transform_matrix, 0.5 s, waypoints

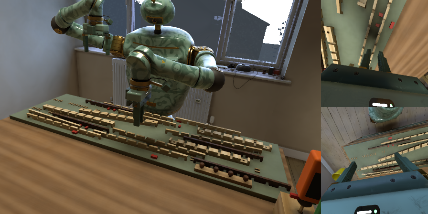R 346 -224 1063, 0 0 -100, 0 100 0, 110. L 607 136 896, 0 -1 -100, 100 9 0, 22. Base. Camera 1196 416 1231, -87 -30 -39, -36 93 8
right matrix: -1.000 0.000 -0.002 0.346 0.000 1.000 0.000 -0.224 0.002 0.000 -1.000 1.063; gripper: 0.110
left matrix: -0.089 0.996 0.000 0.607 0.996 0.089 -0.006 0.136 -0.006 0.000 -1.000 0.896; gripper: 0.022
base: 0.000 0.000 0.000

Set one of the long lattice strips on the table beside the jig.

right matrix: -1.000 0.000 -0.001 0.346 0.000 1.000 0.000 -0.224 0.001 0.000 -1.000 1.063
left matrix: -0.019 1.000 -0.001 0.612 1.000 0.019 0.002 0.138 0.002 -0.001 -1.000 0.812
